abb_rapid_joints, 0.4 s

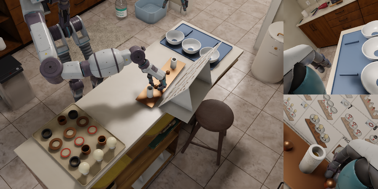R joints 89 17 -78 91 44 -67 42, 757 156 42, 0 -2 -100, 85 53 -1, 21, tips 21 37 153, 34 78 154, 8 80 154. L joints 116 120 -93 137 56 -76 67, 382 611 195, 1 0 -100, -70 -71 0, 119, tips 22 14 152, 34 -130 153, 9 -130 155. Torso joints 489. Camera 1557 -551 1267, -50 38 -78, 60 80 0
T_ROB_R: MoveAbsJ [88.7,17.4,-77.6,90.8,44.1,-67.3,41.8], vmax, fine, tool0;
T_ROB_R: g_MoveTo 21.3;
T_ROB_R: Set_thumb [21.1,37.3,152.8];
T_ROB_R: Set_index [33.5,77.9,153.7];
T_ROB_R: Set_middle [8.3,80.2,154.1];
T_ROB_L: MoveAbsJ [116.5,119.5,-92.9,137.2,55.8,-75.9,66.6], vmax, fine, tool0;
T_ROB_L: g_MoveTo 119.0;
T_ROB_L: Set_thumb [21.9,13.5,151.6];
T_ROB_L: Set_index [33.9,-130.1,153.4];
T_ROB_L: Set_middle [8.7,-129.8,154.8];
Set_torso [489.4];

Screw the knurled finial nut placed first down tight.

T_ROB_R: MoveAbsJ [92.0,18.9,-79.5,83.2,73.3,-54.8,-3.1], vmax, fine, tool0;
T_ROB_R: g_MoveTo 17.7;
T_ROB_R: Set_thumb [21.2,39.7,153.0];
T_ROB_R: Set_index [33.6,79.0,154.4];
T_ROB_R: Set_middle [9.1,77.8,153.7];
T_ROB_L: MoveAbsJ [116.4,119.4,-93.1,137.1,55.7,-75.8,66.6], vmax, fine, tool0;
T_ROB_L: Set_thumb [21.8,13.6,151.5];
T_ROB_L: Set_index [33.1,-129.6,153.3];
T_ROB_L: Set_middle [8.7,-129.9,154.8];
